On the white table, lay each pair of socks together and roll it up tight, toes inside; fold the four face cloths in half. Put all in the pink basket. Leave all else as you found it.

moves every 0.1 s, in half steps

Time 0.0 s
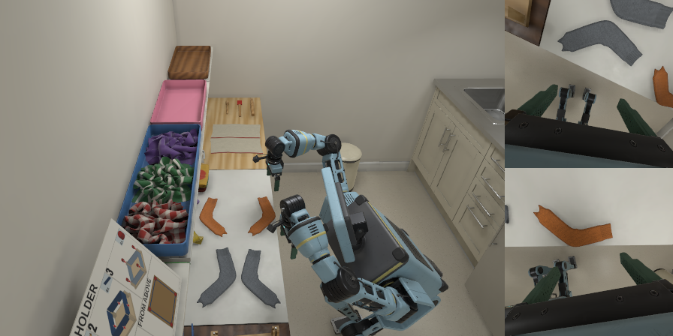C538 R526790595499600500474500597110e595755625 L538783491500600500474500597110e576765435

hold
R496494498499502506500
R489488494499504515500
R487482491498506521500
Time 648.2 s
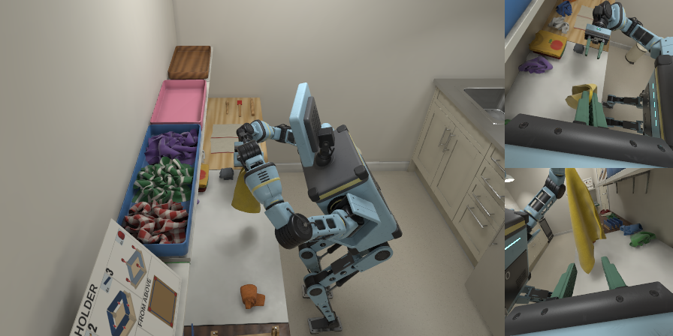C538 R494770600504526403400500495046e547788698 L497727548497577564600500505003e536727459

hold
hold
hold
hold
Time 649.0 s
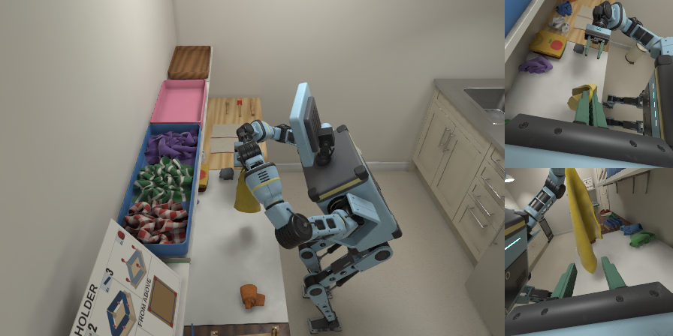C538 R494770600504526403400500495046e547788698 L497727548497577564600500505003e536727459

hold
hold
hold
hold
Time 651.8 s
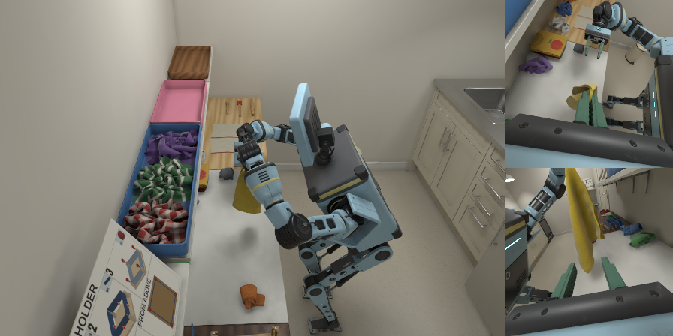C538 R494770600504526403400500495046e547788698 L497727548497577564600500505003e536727459

hold
hold
hold
hold
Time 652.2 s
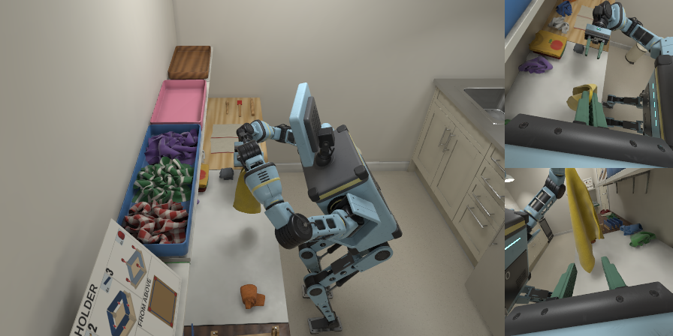C538 R494770600504526403400500495046e547788698 L497727548497577564600500505003e536727459

hold
hold
hold
hold
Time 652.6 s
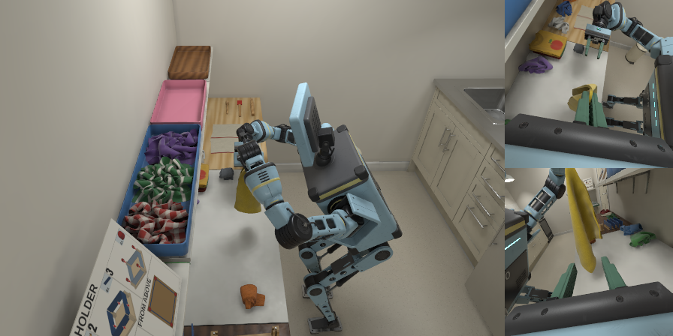C538 R494770600504526403400500495046e547788698 L497727548497577564600500505003e536727459

hold
hold
hold
hold
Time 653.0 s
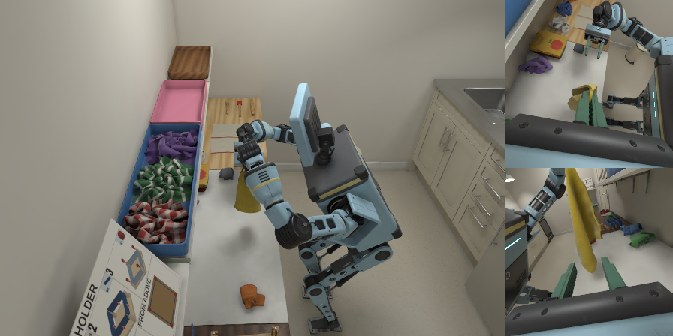C538 R494770600504526403400500495046e547788698 L497727548497577564600500505003e536727459

hold
hold
hold
hold
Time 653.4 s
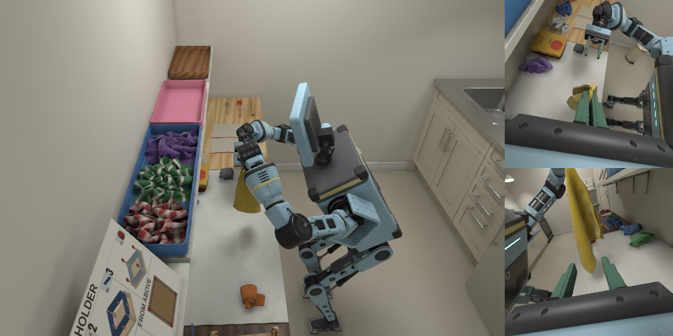C538 R494770600504526403400500495046e547788698 L497727548497577564600500505003e536727459

hold
hold
hold
hold
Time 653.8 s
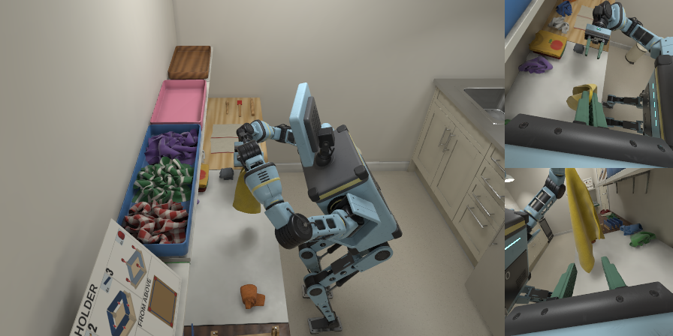C538 R494770600504526403400500495046e547788698 L497727548497577564600500505003e536727459

hold
hold
hold
hold
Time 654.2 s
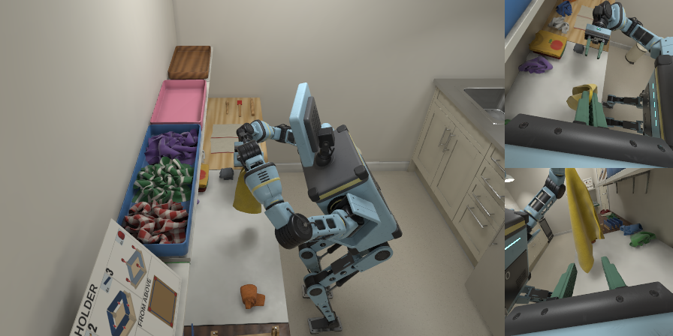C538 R494770600504526403400500495046e547788698 L497727548497577564600500505003e536727459

hold
hold
hold
hold
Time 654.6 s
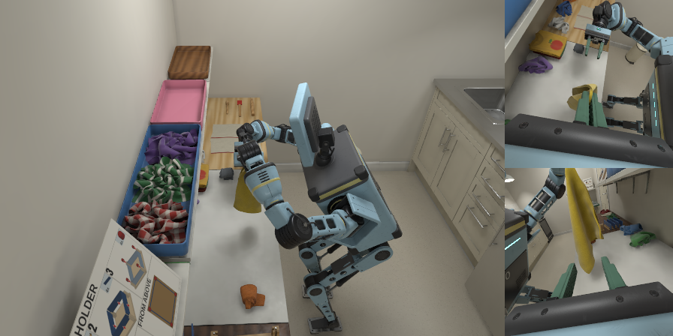C538 R494770600504526403400500495046e547788698 L497727548497577564600500505003e536727459

hold
hold
hold
hold
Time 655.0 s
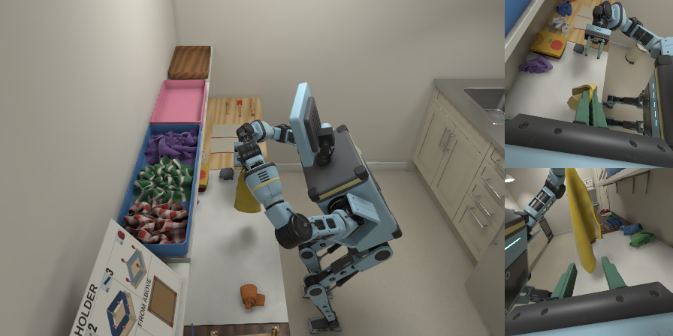C538 R494770600504526403400500495046e547788698 L497727548497577564600500505003e536727459

hold
hold
hold
hold
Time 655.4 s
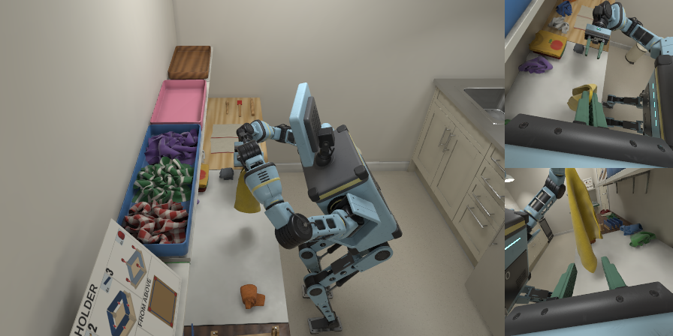C538 R494770600504526403400500495046e547788698 L497727548497577564600500505003e536727459

hold
hold
hold
hold
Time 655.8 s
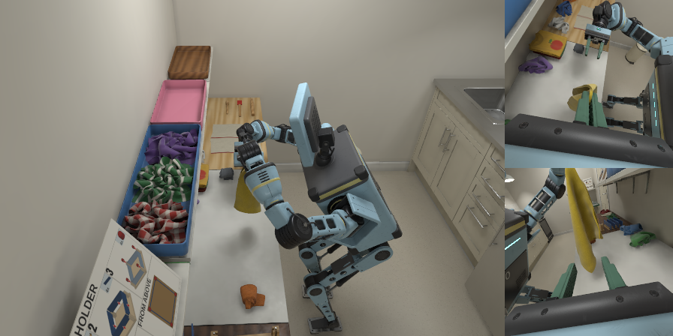C538 R494770600504526403400500495046e547788698 L497727548497577564600500505003e536727459

hold
hold
hold
hold
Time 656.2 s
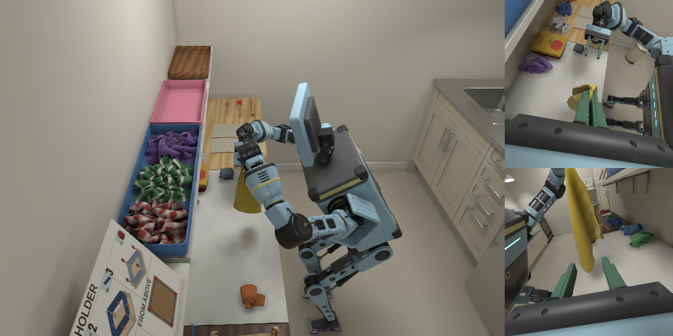C538 R494770600504526403400500495046e547788698 L497727548497577564600500505003e536727459

hold
hold
hold
hold
L500500500500502500500
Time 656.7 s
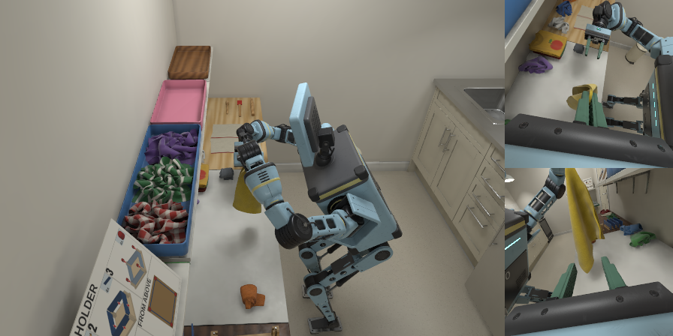C538 R494770600504526403400500495046e547788698 L497727548497577564600500505003e536727459

L500500500498504504500
R501502498 L500502500494508508500
R499502497 L500502500489514512500
R499504497503500499500 L499502502487516516500
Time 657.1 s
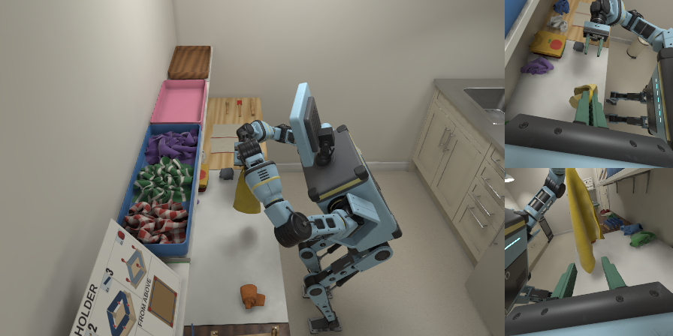C538 R494770600505526403400500495046e547788698 L497728548497579561600505499003e535726460

L497502501486516517500
R498502499502500501500 L497502501486518517500
R498504499502500501500 L499502502486518517500
L499502502486518517500
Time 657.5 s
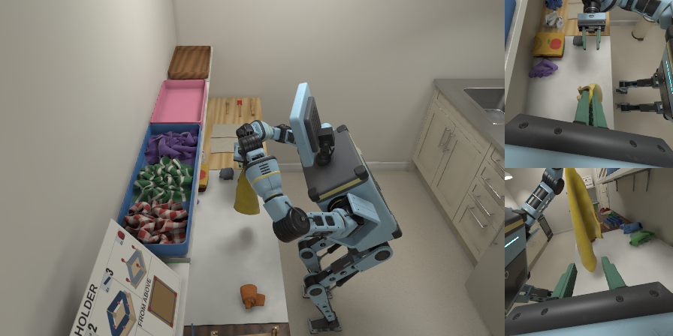C538 R494771600505528404400500495046e546788698 L496728548493585553597517485003e534724464

R501502498503500499500 L498502499484516517500
R499504497 L497500501485516515500
R499504497 L497500501487518516500
R498504499502500501500 L497502501486518517500e503486511
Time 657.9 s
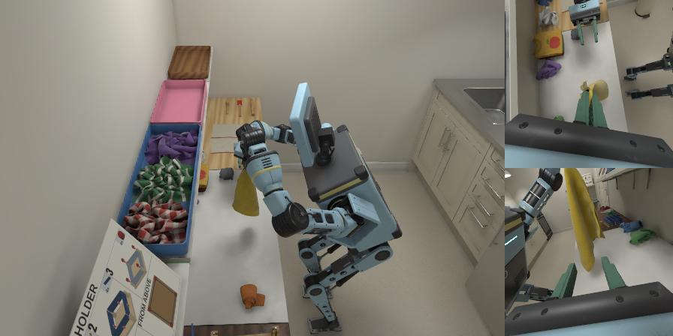C538 R494772599505529404400500495046e546788697 L496728548489589544592526470003e533722467

R499504497 L497502501486518517500
L499500502486518517500
R498504499503500499500 L499500502486516517500
R498504499 L497502501486516517500
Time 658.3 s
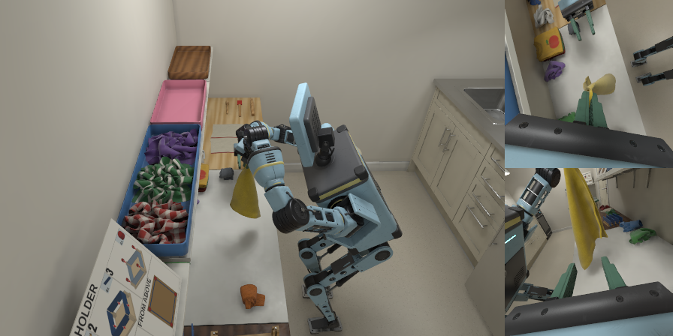C538 R494772599505530405400500495046e545788697 L495729549483592536583533455003e533719469

L496500503487518516500
R499502497502500501500 L496500503487518516500
R499504497 L496500503486518517500
L497500501486518517500
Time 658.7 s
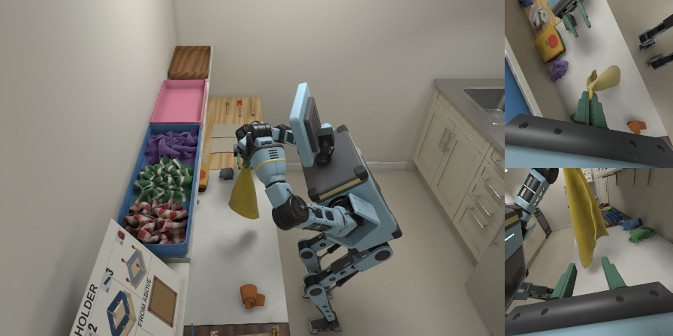C538 R493773598505531405400500495046e545788697 L494729549476592530572538441003e533718471

R500502500503500499500 L497500501486518517500
R498504499 L497500501486516517500
R499504497 L496500503484516517500e506488506
R499504497 L496500503485518515500
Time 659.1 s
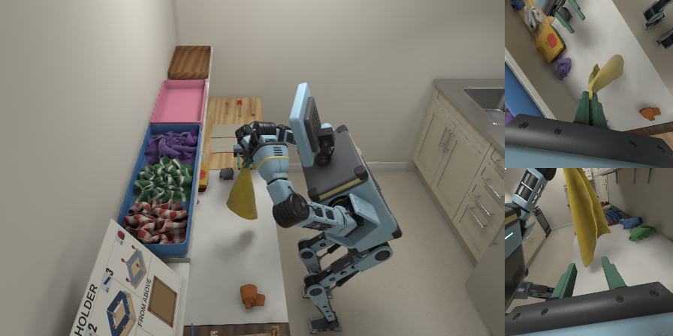C538 R493774598505532406400501495046e544788697 L494729549467592523558539429003e534716473

R498502499502500501500 L496498503487518516500
R498504499 L496500503486518517500
R499502497503500499500 L496500503486518517500
R499504497 L496498503487516516500
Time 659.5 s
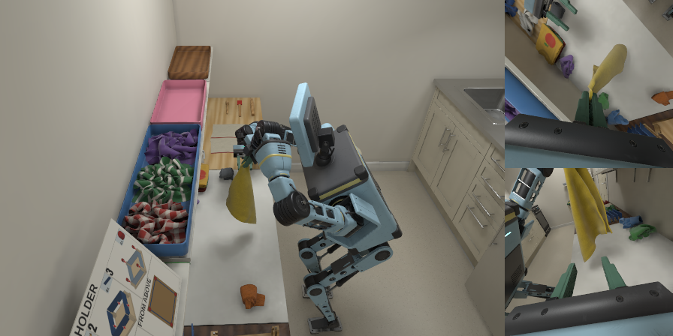C538 R493774598505534406400500495046e544788696 L493729550459589518543537418003e534715474

L497498501489514512500
L497500501493510510500
hold
R500500500502500501500
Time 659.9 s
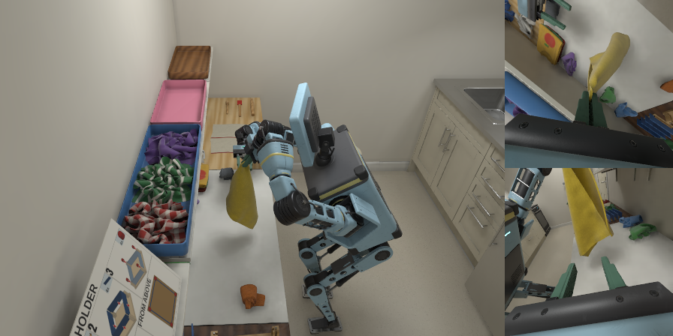C538 R493775598505534406400501495046e544788696 L493728550454587516535535413003e534715474

hold
hold
hold
hold
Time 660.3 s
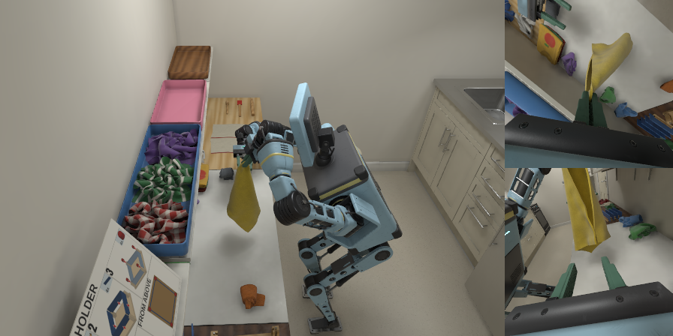C538 R493775597505535406400500495046e544787696 L493728550454587516535535413003e534715474

hold
hold
hold
hold
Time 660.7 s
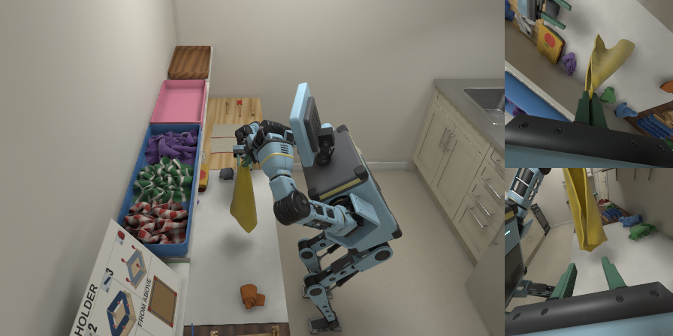C538 R493775598505535406400500495046e544787696 L493728550454587516535535413003e534715474

hold
hold
hold
hold
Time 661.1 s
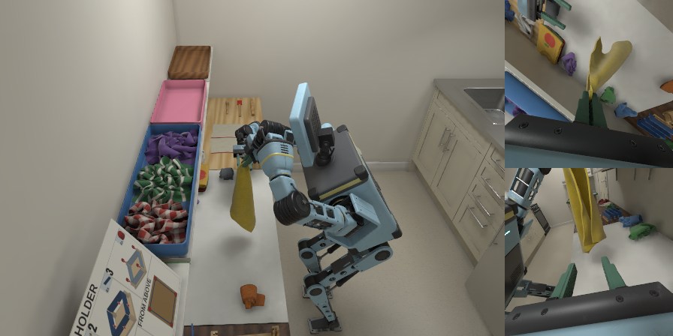C538 R493775598505535406400500495046e544787696 L493728550454587516535535413003e534715474

hold
hold
hold
hold
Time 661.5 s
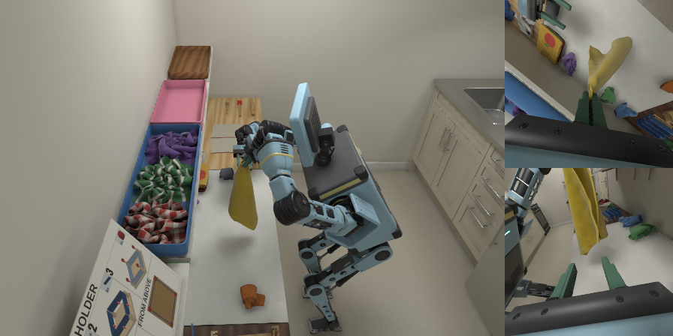C538 R493775598505535406400500495046e544787696 L493728550454587516535535413003e534715474

hold
hold
hold
hold
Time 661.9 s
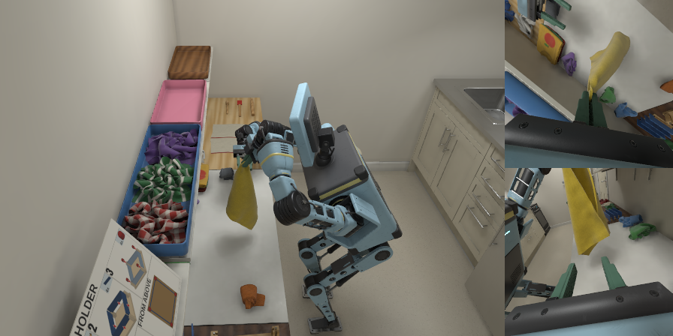C538 R493775598505535406400500495046e544787696 L493728550454587516535535413003e534715474

hold
hold
hold
hold
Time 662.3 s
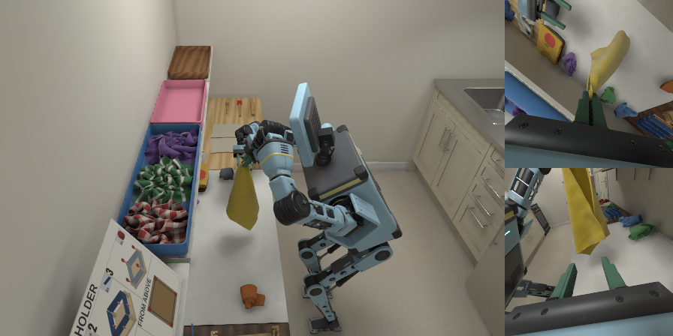C538 R493775598505535406400500495046e544787696 L493728550454587516535535413003e534715474

hold
hold
hold
hold
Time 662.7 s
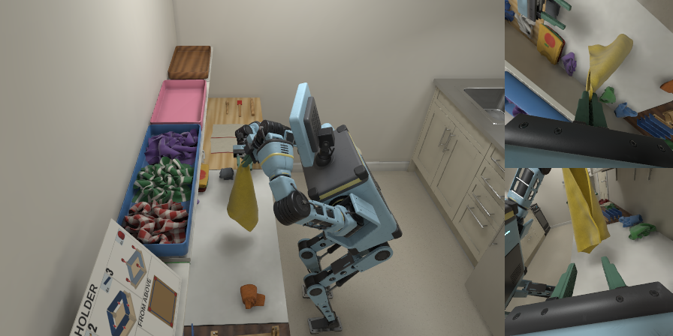C538 R493775598505535406400500495046e544787696 L493728550454587516535535413003e534715474

hold
hold
hold
hold
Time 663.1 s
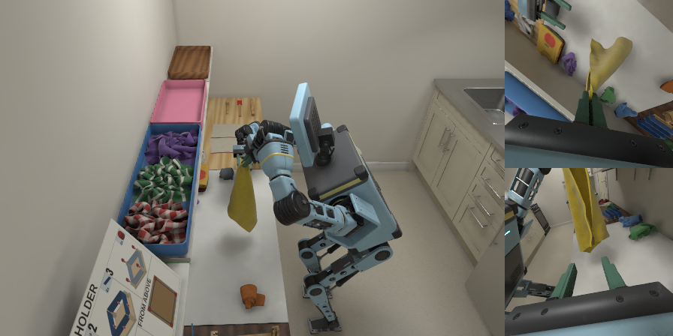C538 R493775598505535406400500495046e544787696 L493728550454587516535535413003e534715474

hold
hold
hold
hold
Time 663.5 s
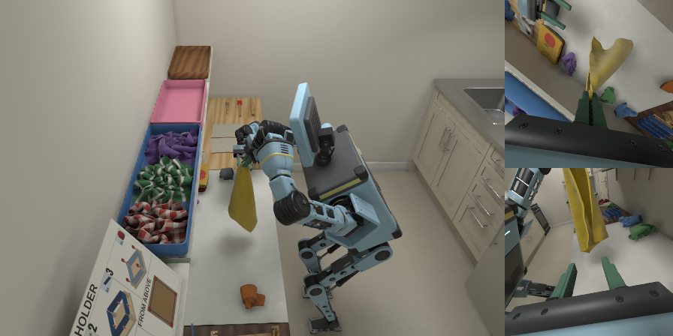C538 R493775598505535406400500495046e544787696 L493728550454587516535535413003e534715474

hold
hold
hold
hold
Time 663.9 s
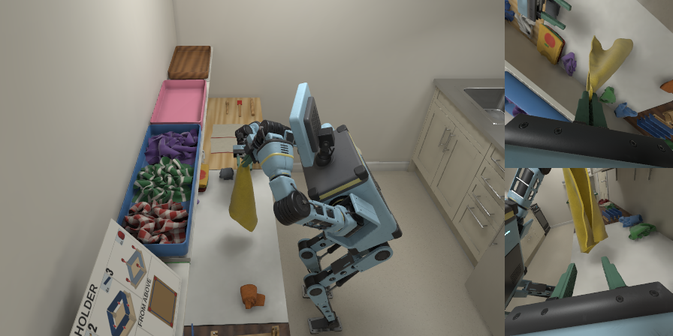C538 R493775598505535406400500495046e544787696 L493728550454587516535535413003e534715474

hold
hold
hold
hold
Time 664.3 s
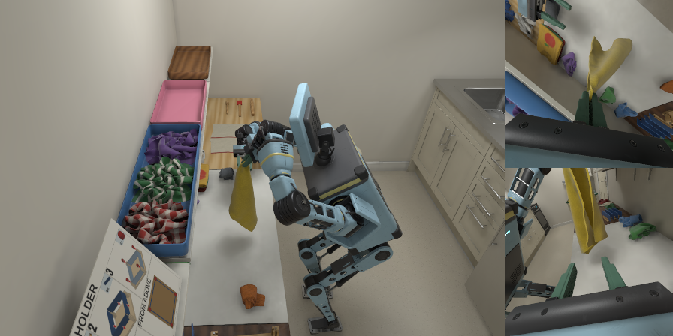C538 R493775598505535406400500495046e544787696 L493728550454587516535535413003e534715474

hold
hold
hold
hold
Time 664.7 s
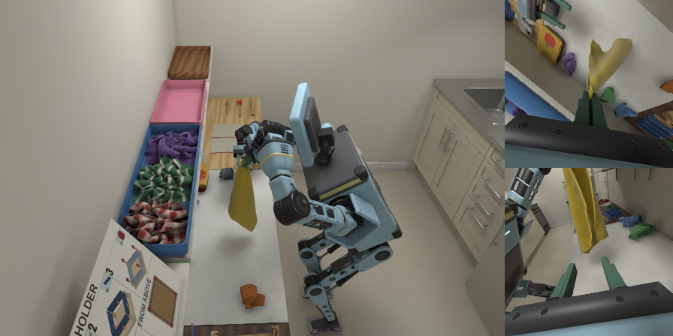C538 R493775598505535406400500495046e544787696 L493728550454587516535535413003e534715474

hold
hold
hold
hold
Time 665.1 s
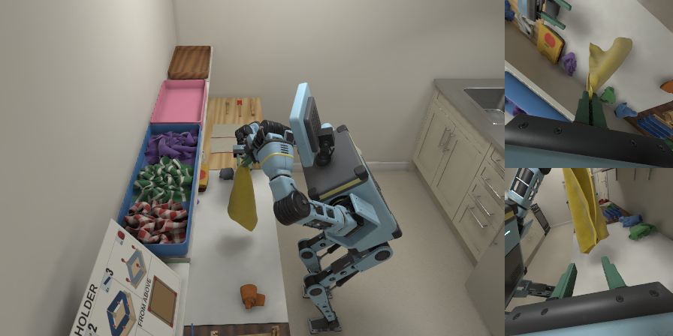C538 R493775598505535406400500495046e544787696 L493728550454587516535535413003e534715474

hold
hold
hold
hold
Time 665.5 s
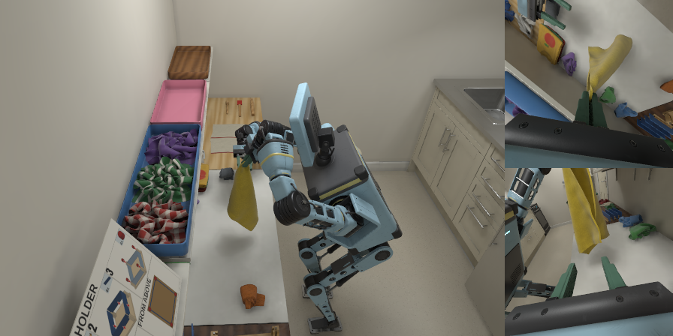C538 R493775598505535406400500495046e544787696 L493728550454587516535535413003e534715474

hold
hold
hold
hold
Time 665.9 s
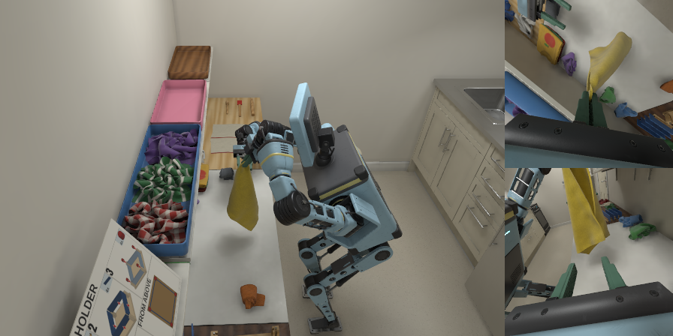C538 R493775598505535406400500495046e544787696 L493728550454587516535535413003e534715474

hold
hold
hold
hold
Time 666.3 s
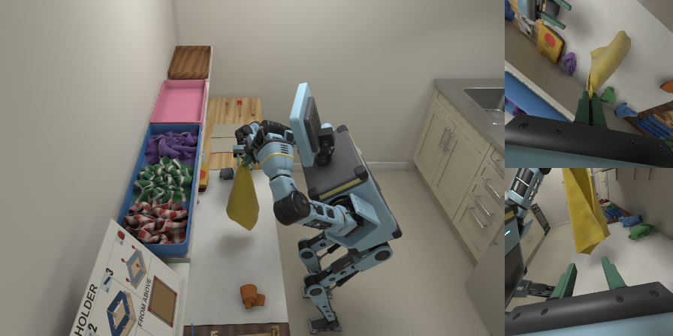C538 R493775598505535406400500495046e544787696 L493728550454587516535535413003e534715474

hold
hold
R501504498 L504502500500504496500
R501506498500498500500 L508506498500508491500
R504508497500496500500 L509508496501510489500
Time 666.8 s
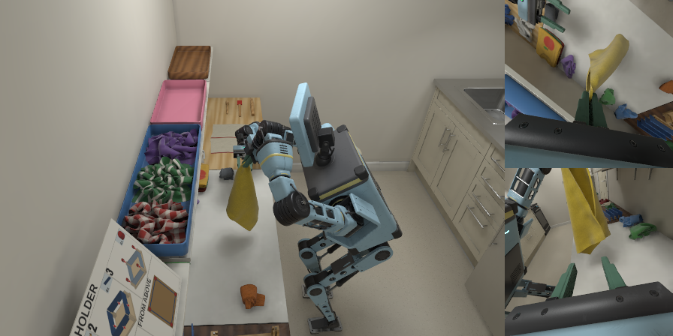C538 R493775597505535406400500495046e544788696 L493729550457589517533533412003e534716473

R504512497500496500500 L513510498503512486500
R504512497500494500500 L515510497503512486500
R504512497500494500500 L514512496502512483500e498510492
R504512497498496499500 L514512496502514483500
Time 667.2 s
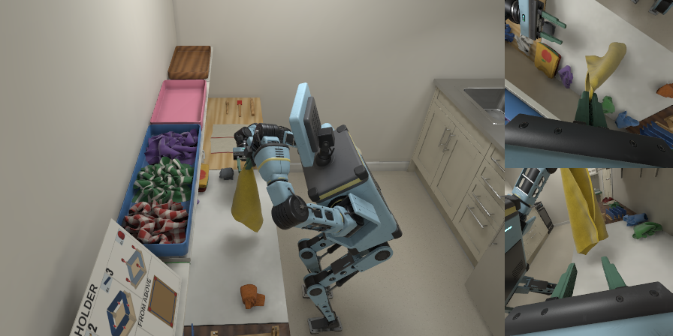C538 R494778597509535407400500491046e543789695 L496731549469592523529532410003e533718472

R504512497498496499500 L514510496502514483500
R502510496500494500500 L514510496501512485500
R502512496500494500500 L514510496501512485500
R504512497500496500500 L514510494504514484500
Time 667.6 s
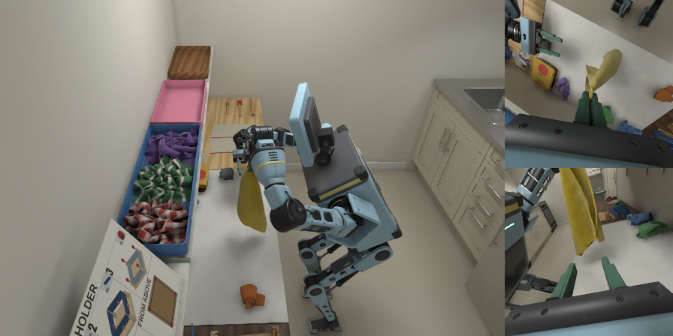C538 R495780596513534407401500487046e543791694 L499734548482595526524530408003e531721471

R504512497500496500500 L514512494502514483500
R504512497502494501500 L514512494501514485500
R504512497500494500500 L515510497501512485500
R504510497500496500500 L514510496502512483500
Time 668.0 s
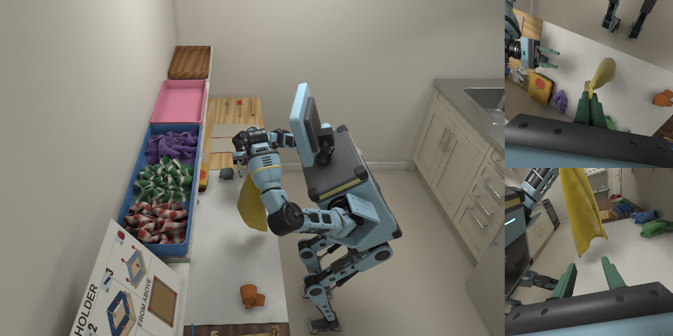C538 R495783595516534407401500483046e542792693 L502736547497595529518530406003e529725470

R504510497500496500500 L514510496502514483500
R504512497500494500500 L515510497502514483500
R502512496500494500500 L514508494503512486500
R504512497500496500500e498500499 L514510494503512486500e496510495
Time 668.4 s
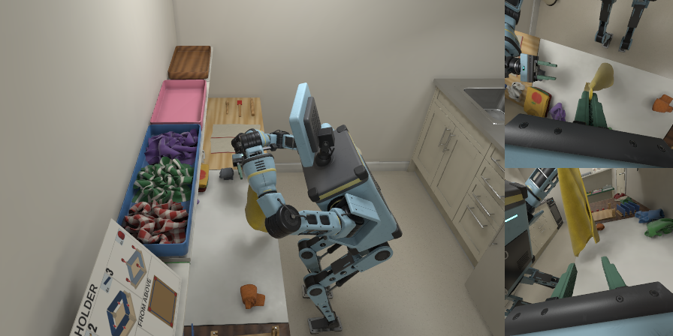C538 R496785595520534408402500479046e542794692 L505738546511594531512530405003e527729470

R504512497500496500500 L514510494502514483500
R504512497500494500500 L514508494502514483500
R503512499500494500500 L514508496501512485500
R501508498 L511506497502510488500
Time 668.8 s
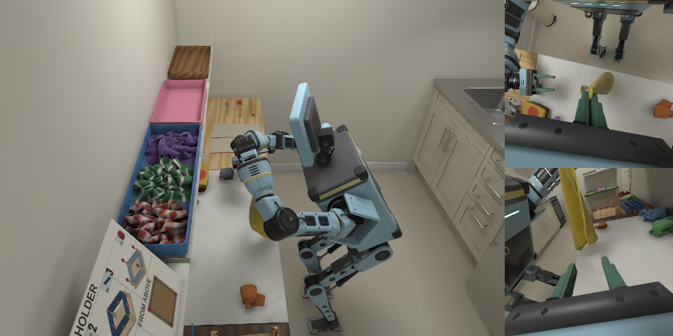C538 R497788594523534409403500476046e541795691 L508740545525592531506530405003e526731470

R504506497500498500500 L508504498502508492500
L504502497500504496500
hold
hold
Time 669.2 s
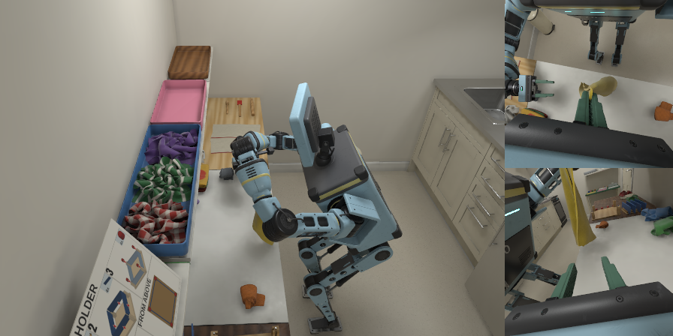C538 R497789594524534409403500475046e541795691 L510741544530590531504531405003e525733471

hold
hold
hold
hold
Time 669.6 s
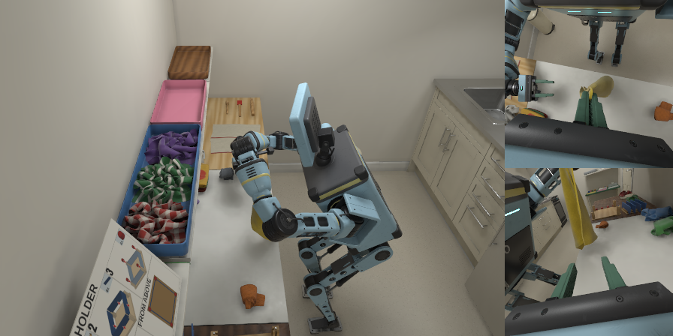C538 R497789594524534409403500475046e541795691 L509741545530590530504531405003e525733471

hold
hold
hold
hold
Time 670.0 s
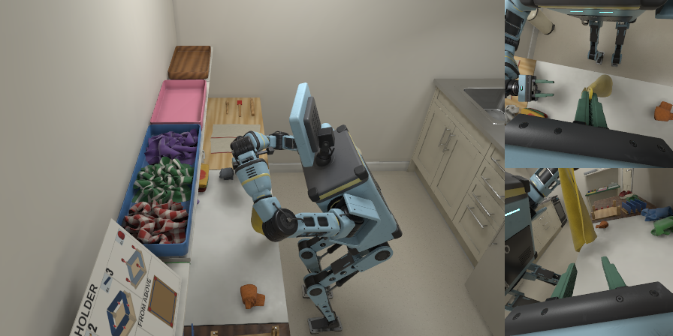C538 R497789594524534409403500475046e541795691 L509741545530590530504531405003e525733471

hold
hold
hold
hold
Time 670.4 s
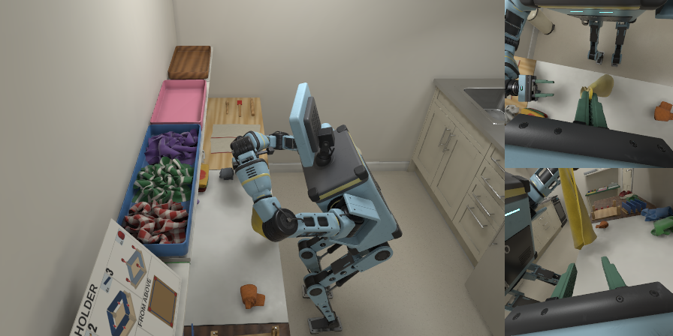C538 R497789594524534409403500475046e541795691 L509741545530590530504531405003e525733471

hold
hold
hold
hold
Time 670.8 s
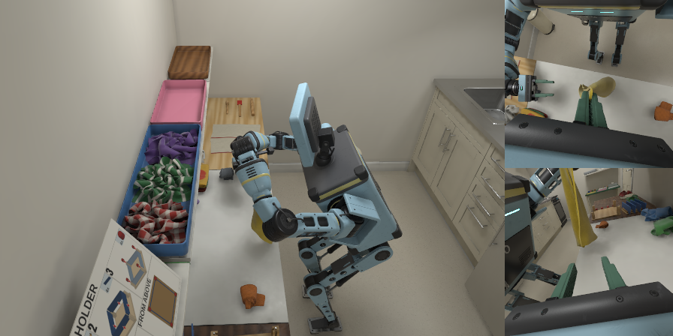C538 R497789594524534409403500475046e541795691 L509741545530590530504531405003e525733471

hold
hold
hold
hold
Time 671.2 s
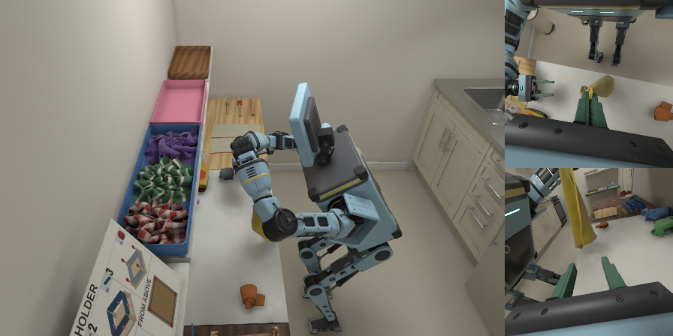C538 R497789594524534409403500475046e541795691 L509741545530590530504531405003e525733471

hold
hold
hold
hold
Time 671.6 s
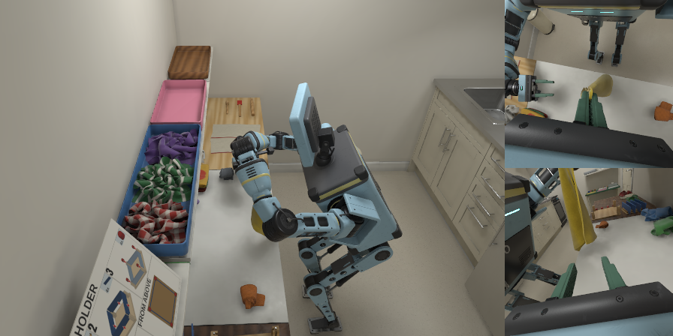C538 R497789594524534409403500475046e541795691 L509741545530590530504531405003e525733471

hold
hold
hold
hold
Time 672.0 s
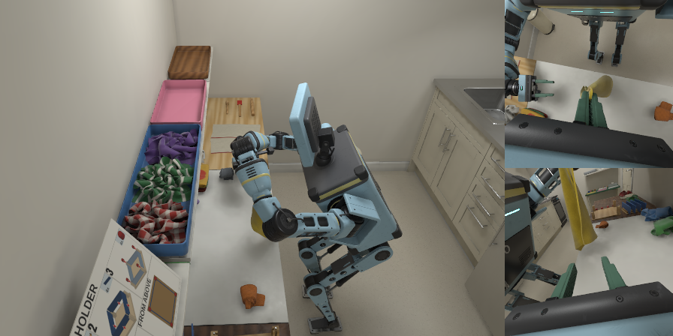C538 R497789594524534409403500475046e541795691 L509741545530590530504531405003e525733471

hold
hold
hold
hold
